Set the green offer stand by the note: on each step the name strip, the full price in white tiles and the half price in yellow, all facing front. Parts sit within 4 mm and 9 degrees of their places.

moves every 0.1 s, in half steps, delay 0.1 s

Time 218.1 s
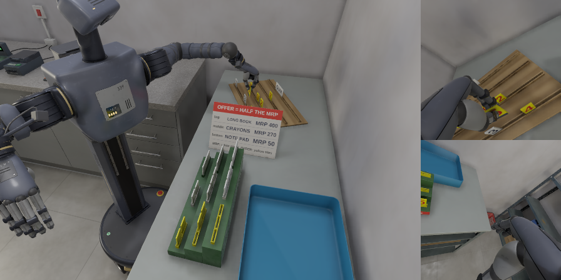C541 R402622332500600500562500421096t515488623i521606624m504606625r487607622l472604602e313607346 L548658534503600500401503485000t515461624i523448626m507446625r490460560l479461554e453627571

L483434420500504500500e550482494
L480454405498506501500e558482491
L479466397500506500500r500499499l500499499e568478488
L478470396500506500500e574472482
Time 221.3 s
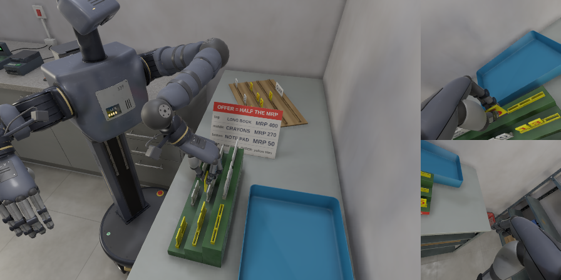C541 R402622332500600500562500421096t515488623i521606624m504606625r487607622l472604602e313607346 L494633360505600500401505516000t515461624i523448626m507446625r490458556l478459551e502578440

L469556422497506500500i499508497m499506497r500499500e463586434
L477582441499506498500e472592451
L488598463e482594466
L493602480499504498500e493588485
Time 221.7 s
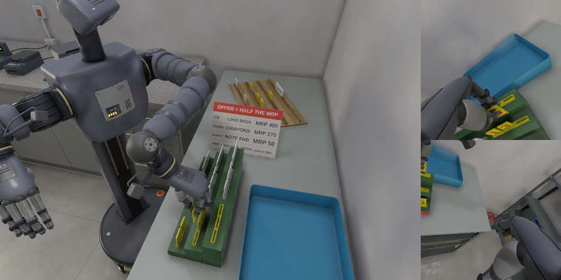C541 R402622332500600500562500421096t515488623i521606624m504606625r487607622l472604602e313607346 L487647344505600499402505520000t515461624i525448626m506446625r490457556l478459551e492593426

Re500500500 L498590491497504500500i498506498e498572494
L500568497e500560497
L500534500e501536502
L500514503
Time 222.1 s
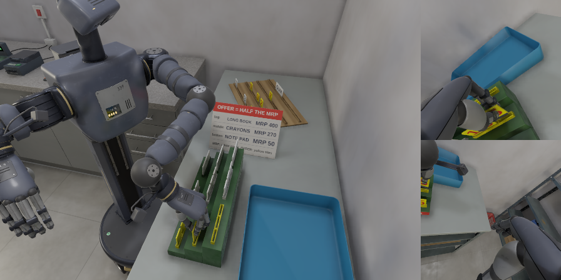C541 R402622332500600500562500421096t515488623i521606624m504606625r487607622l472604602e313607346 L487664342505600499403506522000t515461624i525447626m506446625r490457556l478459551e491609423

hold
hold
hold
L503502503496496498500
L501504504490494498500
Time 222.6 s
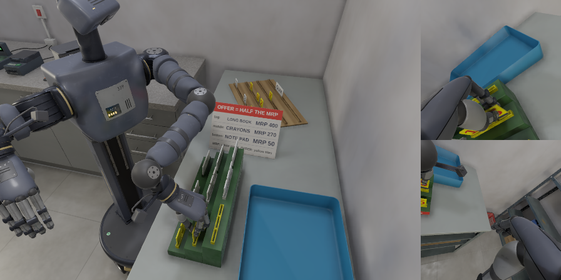C541 R402622332500600500562500421096t515488623i521606624m504606625r487607622l472604602e313607346 L487664342506600498403506522000t515461624i525447626m506446625r490457556l478459551e491611423

L500508506
L500510503i498508497
L500512500
L499512498
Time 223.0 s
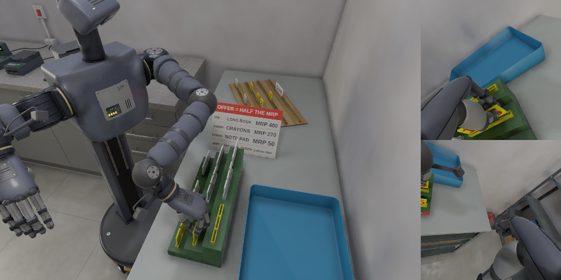C541 R402622332500600500562500421096t515488623i521606624m504606625r487607622l472604602e313607346 L487666343507600494402508519000t515461624i525448626m506446625r490457556l478459551e492613424

L500512500
L500510500
L501506502
hold
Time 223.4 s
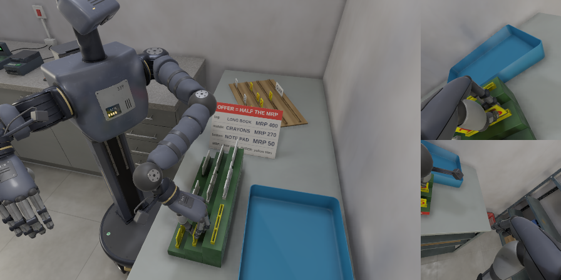C541 R402622332500600500562500421096t515488623i521606624m504606625r487607622l472604602e313607346 L487668343507600494402508519000t515461624i525448626m506446625r490457556l478459551e492614424

hold
hold
L500502500t501492497i499504498m500503498
L500504500t500499500i500501500m500501500
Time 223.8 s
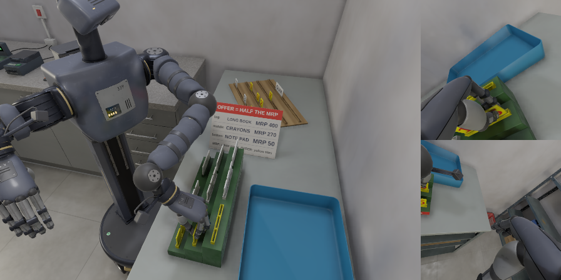C541 R402622332500600500562500421096t515488623i521606624m504606625r487607622l472604602e313607346 L487669343507600494402508519000t515461624i525448626m506446625r490457556l478459551e492614424

Lt500501500i500499500m500499500
Lt500502500i500497500m500497500
Lt500503500i500495501m500496500
Lt500506499i500489499m500493500r500501502l500501501
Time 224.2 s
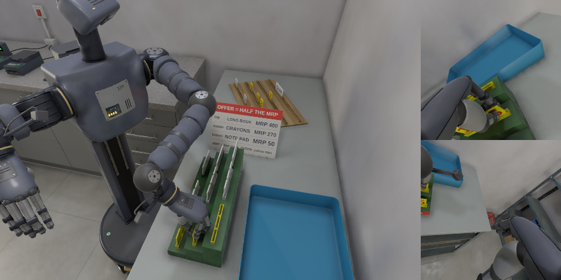C541 R402622332500600500562500421096t515488623i521606624m504606625r487607622l472604602e313607346 L487669343507600494402508519003t515464625i525448626m506444625r490457556l478459551e492614424

Lt500506500i500488499m500495500r500502503l500501503
Lt500503500i500491499r500503504l501502506
Li499498499r500501506
hold
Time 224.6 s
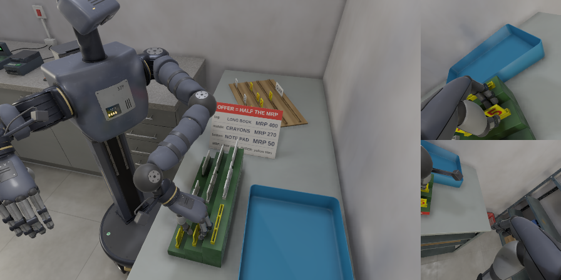C541 R402622332500600500562500421096t515488623i521606624m504606625r487607622l472604602e313607346 L487669343507600494402508519017t514469624i524436626m506438625r490460560l478461555e492615424

L500488500r500500504l500500503
L500460500i500501500l500500502
L502430506500498500500r500500502
Re502500499 L506406516500496500500r500500501l501500501e515448508
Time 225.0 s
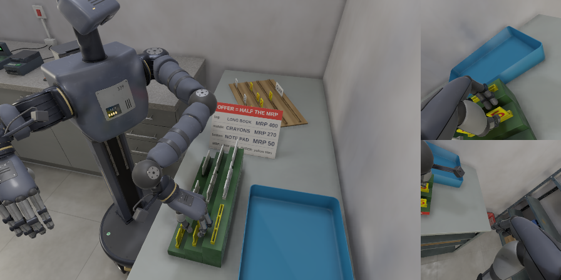C541 R402622332500600500562500421096t515488623i521606624m504606625r487607622l472604602e313607346 L487664343507600494402508519016t515469624i524438625m506438625r490460565l478461559e492613424

L514402535501496502500e527446519
L526416562501496502500e546450540
L535440583501494502500e561444564
L541464599501494502500e563436575
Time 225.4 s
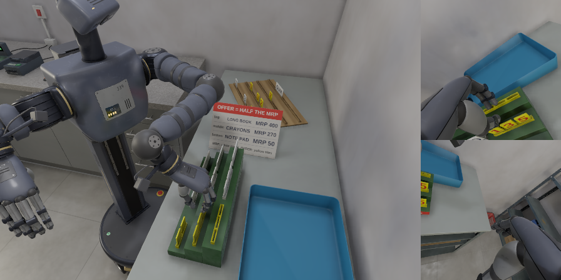C541 R402622332500600500562500421096t515488623i521606624m504606625r487607622l472604602e313607346 L491645352506600494402507516016t515469624i524438625m506438625r490460566l479461559e498602429

L543480605501494502500e561440585
L542488609501494502500e552438590
L542488609503494500500e543438595
L543488607504494502500e541458599
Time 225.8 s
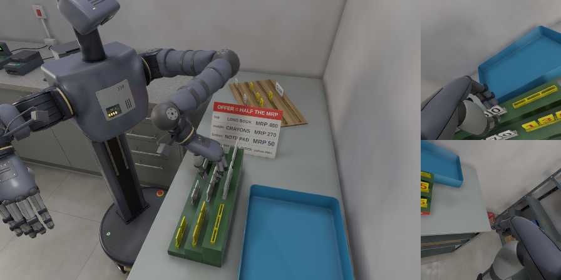C541 R402622332500600500562500421096t515488623i521606624m504606625r487607622l472604602e313607346 L500640374506600494401507511016t515469624i524438625m506438625r490460566l479461559e511589447

L544492609503494503500e541484602
L544494609503494503500e538496604
L544496609e530500608
L543496607503494500500
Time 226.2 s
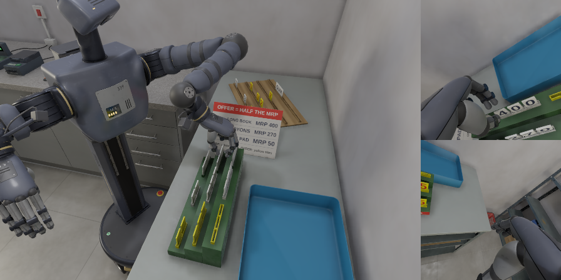C541 R402622332500600500562500421096t515488623i521606624m504606625r487607622l472604602e313607346 L509639397505600496400506508016t515469624i524438625m506438625r490460566l479461559e520584468

L543496607503494500500
L542498606501494502500
L542500606501494502500e499516621
L543500607501494502500e488518620
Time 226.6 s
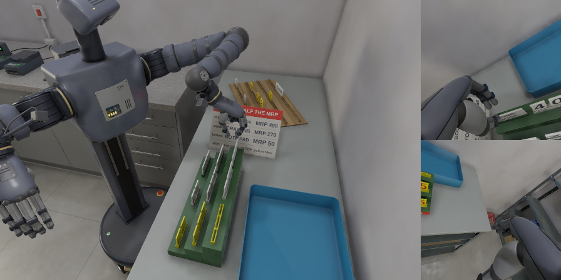C541 R402622332500600500562500421096t515488623i521606624m504606625r487607622l472604602e313607346 L518638420505600496400505504016t515469624i524438625m506438625r490460566l479461559e524586493

L542502609503494500500e481526623
L542504609503494500500e472536622
L542506606e461544619
L543508605501496502500e450546615
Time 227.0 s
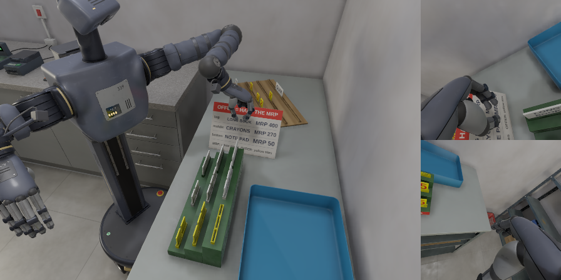C541 R402622332500600500562500421096t515488623i521606624m504606625r487607622l472604602e313607346 L527638443504600497400504500016t515469624i524438625m506438625r490460566l479461559e520592520

L542512606501494502500e442554608
L542512606501494502500
L542514606503494500500
L542514606502494499500
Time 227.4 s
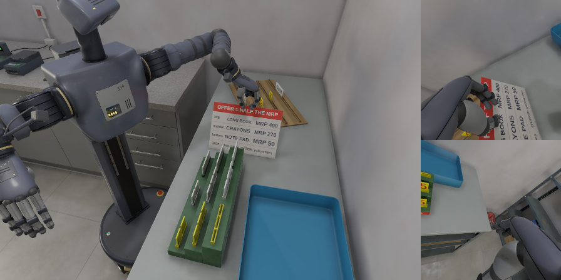C541 R402622332500600500562500421096t515488623i521606624m504606625r487607622l472604602e313607346 L536641465503600498400503496016t515469624i524438625m506438625r490460566l479461559e508603543

L542516606500494500500
L542518606501494502500e423546557
L541522604503494500500e426542546
L542524603502494499500e428536539
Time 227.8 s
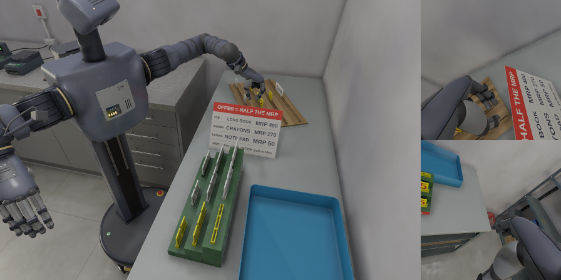C541 R402622332500600500562500421096t515488623i521606624m504606625r487607622l472604602e313607346 L545645488503600499400502492016t515469624i524438625m506438625r490460566l479461559e491613559

L542526603500494500500e433528532
L541528604500494500500e440528525
L541528604
L539530603503496500500
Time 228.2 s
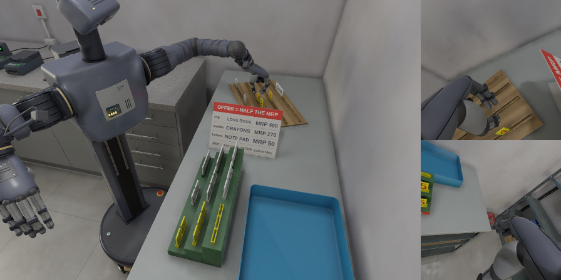C541 R402622332500600500562500421096t515488623i521606624m504606625r487607622l472604602e313607346 L554650510502600499401502488016t515469624i524438625m506438625r490460566l479461559e477620566

L541532602501494502500
L539536600500494500500e472512508
L537548591502494499500e478514505
L529570575502494499500e488510502
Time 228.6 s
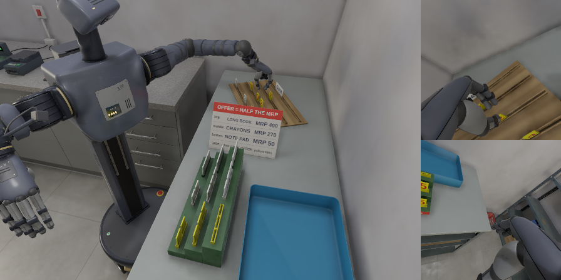C541 R402622332500600500562500421096t515488623i521606624m504606625r487607622l472604602e313607346 L563658532501600500401501485016t515469624i524438625m506438625r490460566l479461559e469622568

L520580551502494499500e493508501
L510576528e499508498
L505554509
L500526500500500500500
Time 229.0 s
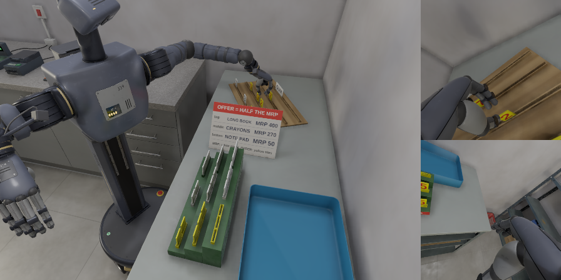C541 R402622332500600500562500421096t515488623i521606624m504606625r487607622l472604602e313607346 L567674541501600501402501482016t515469624i524438625m506438625r490460566l479461559e467624569

L499506498
hold
hold
L499518498
L499538498
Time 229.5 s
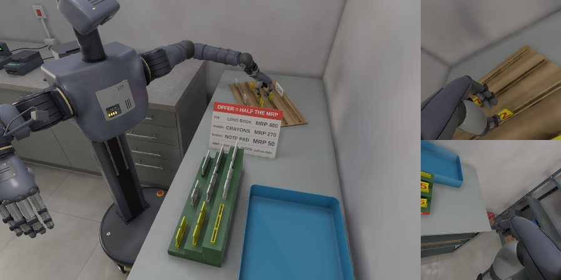C541 R402622332500600500562500421096t515488623i521606624m504606625r487607622l472604602e313607346 L567675541501600501402501482016t515469624i524438625m506438625r490460566l479461559e467624569

L502544499
L502538499t500496500i500503500m500504500
L500524500t500495500i500504500m500505500
L500510500t500495500i500504500m500505500e499510498
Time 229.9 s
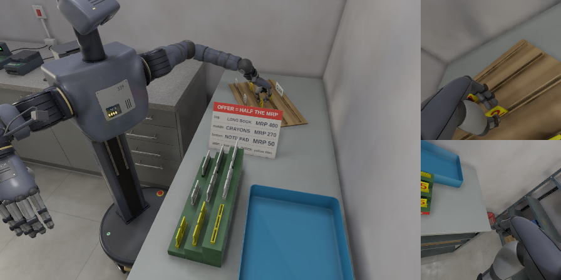C541 R402622332500600500562500421096t515488623i521606624m504606625r487607622l472604602e313607346 L567683541501600501402501482014t515468624i524439625m506439625r490460566l479461559e468624568

L500502500t500495500i500504500m500505500e499508498
Lt500495500i500504500m500505500
Lt500495500i500504500m500505500
Lt501500500i500505500m500500499
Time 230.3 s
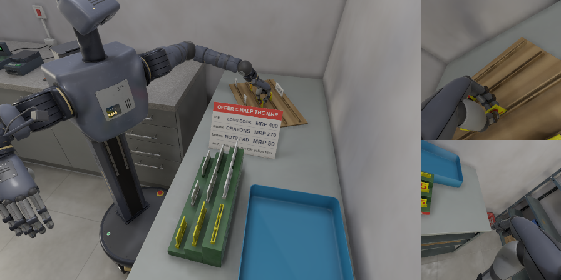C541 R402622332500600500562500421096t515488623i521606624m504606625r487607622l472604602e313607346 L567685541501600501402502482002t515462625i524444625m506445626r490460566l479461559e468625568

L498498501t500497499i500501500m500502499
L500484500t501490497i499502499m499504498r500500499l500500499
L500462500t501485495i498504498m499507498r500500497l500500497
L499434496t502483494i498506497m499508496
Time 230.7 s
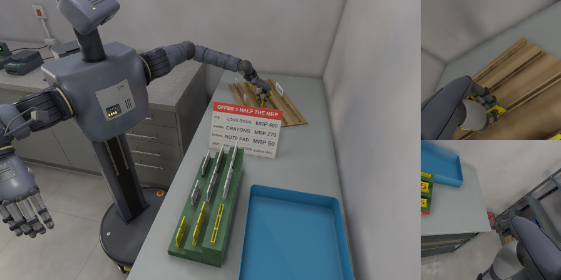C541 R402622332500600500562500421096t515488623i521606624m504606625r487607622l472604602e313607346 L567684541501600501402501482001t515462625i524446626m506446625r490460566l479461559e468625568

L498412494500502500500i499507497r500500497l501500497e493496504
L496398485499504498500r500500497e498496501
L494394477500506500500l501499498e507494499
L488400461500506500500t501485494r500500497l500499498
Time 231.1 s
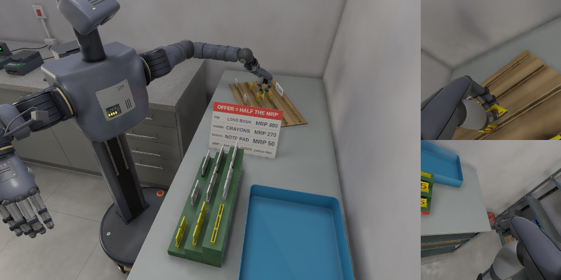C541 R402622332500600500562500421096t515488623i521606624m504606625r487607622l472604602e313607346 L566666540502600500401502483000t515460625i524446625m506447625r490460562l479461556e467624569

L482410444500506500500
L475432424500506500500r500499497l500500498
L473452408500506500500
L469466401500506500500e535492489
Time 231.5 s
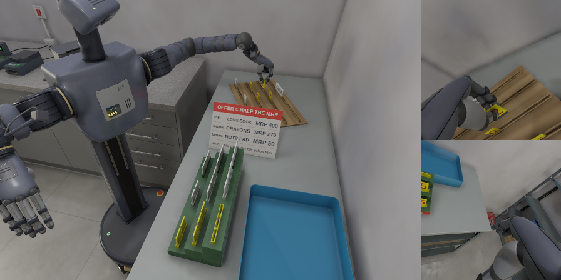C541 R402622332500600500562500421096t515488623i521606624m504606625r487607622l472604602e313607346 L562648528503600500401503488000t515460624i524446625m506447625r490460559l479460553e471621568

L466470398500506500500t501485495r500499498l500499499e544488484
L466472398500506500500e550482479
L466474398498506501500e556478474
L466474398498506501500r499499499l500499499
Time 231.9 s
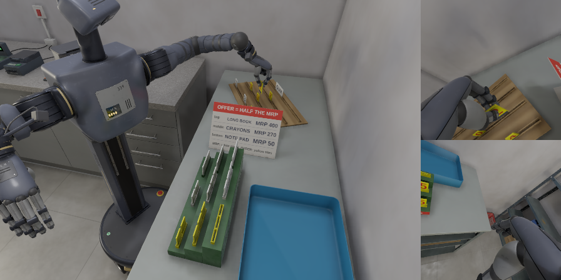C541 R402622332500600500562500421096t515488623i521606624m504606625r487607622l472604602e313607346 L555641507503600500400503492000t515460624i524446625m506447625r490458556l478459552e480618565

L466478398500506500500
L465478396500506500500
L465480396500506500500
L465482396500506500500
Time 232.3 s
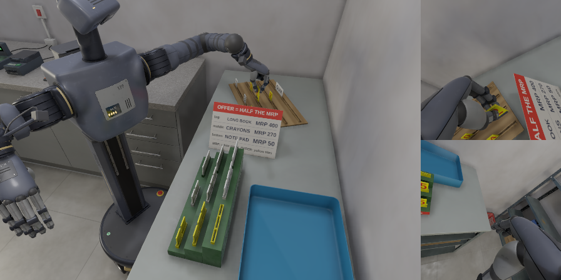C541 R402622332500600500562500421096t515488623i521606624m504606625r487607622l472604602e313607346 L548636485504600500400504496000t515460625i524446625m506447625r490458556l478458551e493611557

L467484395498506501500
L467486395498506501500
L465488396499506498500
L465488396499506498500e555454410
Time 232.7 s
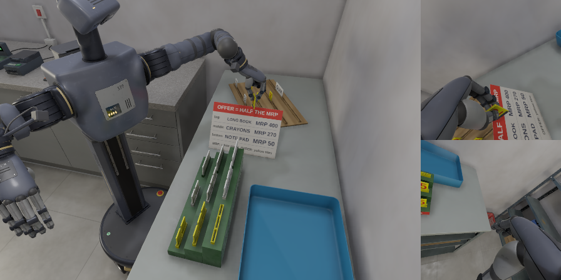C541 R402622332500600500562500421096t515488623i521606624m504606625r487607622l472604602e313607346 L541632463504600500400504500000t515460625i524446625m506447625r490458556l478458551e508602542

L465490396500506500500e550456404
L467492395500506500500e543460396
L465496393500506500500e537466391
L464498395497506500500e527470392
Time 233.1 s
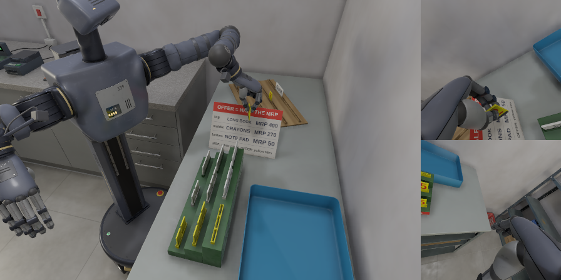C541 R402622332500600500562500421096t515488623i521606624m504606625r487607622l472604602e313607346 L533630440504600499400504504000t515460625i524446625m506447625r490458556l478458551e519593521

L465500396497506500500
L465502396500506500500
L465504396500506500500
L465508396499506498500e497486393
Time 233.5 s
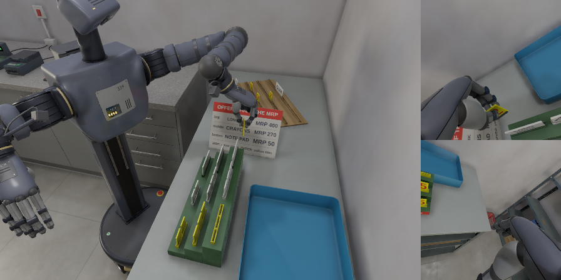C541 R402622332500600500562500421096t515488623i521606624m504606625r487607622l472604602e313607346 L526630418505600499400505508000t515460625i524446625m506447625r490458556l478458551e524588497

L465510396499506498500t500485495i498508497m500507497r500499500e488488392
L465512396499506498500e484494396
L465514396497506500500
L465516396497506500500
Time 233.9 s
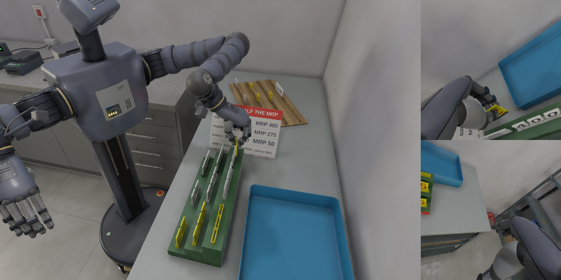C541 R402622332500600500562500421096t515488623i521606624m504606625r487607622l472604602e313607346 L518632396505600499401505513000t514460625i524446625m506446626r490457556l478458551e522586474

L466518398499506498500
L465524399499506498500e461508410
L467532402499506498500
L473552418499506498500
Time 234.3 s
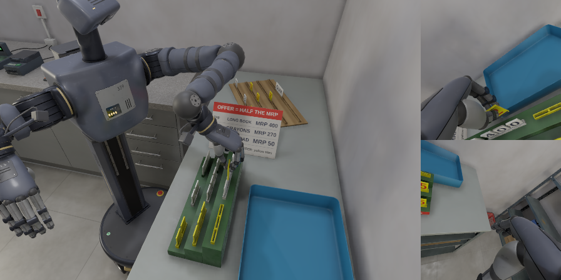C541 R402622332500600500562500421096t515488623i521606624m504606625r487607622l472604602e313607346 L511636373505600498402506517000t514460625i524446625m507446626r490457556l478458551e515588453

L480572439499506498500
L489574465
L497562487
L500536500497502500500
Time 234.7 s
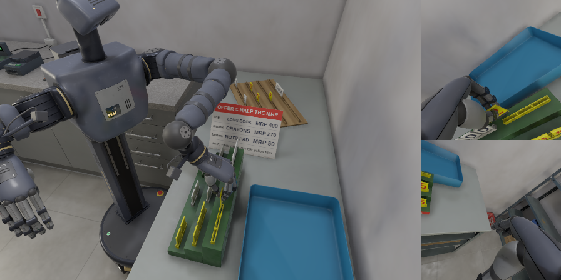C541 R402622332500600500562500421096t515488623i521606624m504606625r487607622l472604602e313607346 L506650359506600498402506520000t514460625i524446625m507446626r490457556l478458551e508595441

hold
hold
L500500500
hold
